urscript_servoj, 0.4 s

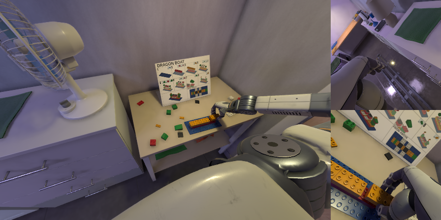R joints 53 111 -92 120 42 -22 58, 342 -526 61, 1 0 -100, 97 -23 0, 26, tips 15 25 124, 24 66 125, 6 66 125, -10 42 56, -22 41 51. L joints -4 143 56 115 124 -115 112, 323 242 522, -5 4 -100, -45 -89 -2, 96, tips 15 12 123, 21 -106 124, 4 -106 125, -13 -107 122, -28 -104 102. Torso joints 630. Base. Head -29 48. Camera 118 -39 600, 58 -33 -74, -49 -87 0
servoj([0.9262, 1.9440, -1.5973, 2.1016, 0.7348, -0.3921, 1.0148]) # right
rq_move(186) # right
set_thumb([0.015, 0.025, 0.124]) # right
set_index([0.024, 0.066, 0.125]) # right
set_middle([0.006, 0.066, 0.125]) # right
set_ring([-0.010, 0.042, 0.056]) # right
set_little([-0.022, 0.041, 0.051]) # right
servoj([-0.0687, 2.5013, 0.9766, 2.0011, 2.1574, -2.0142, 1.9486]) # left
rq_move(0) # left
set_thumb([0.015, 0.012, 0.123]) # left
set_index([0.021, -0.106, 0.124]) # left
set_middle([0.004, -0.106, 0.125]) # left
set_ring([-0.013, -0.107, 0.122]) # left
set_little([-0.028, -0.104, 0.102]) # left
set_torso([0.630])
set_base([0.000, 0.000, 0.0000])
set_head([-0.5111, 0.8403])

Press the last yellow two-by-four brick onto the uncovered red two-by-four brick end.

servoj([0.9719, 1.9147, -1.6572, 2.1075, 0.6471, -0.4160, 1.0885]) # right
rq_move(226) # right
set_thumb([0.018, 0.050, 0.116]) # right
set_index([0.022, 0.054, 0.121]) # right
set_middle([0.006, 0.055, 0.121]) # right
set_little([-0.021, 0.041, 0.052]) # right
set_head([-0.5094, 0.8403])
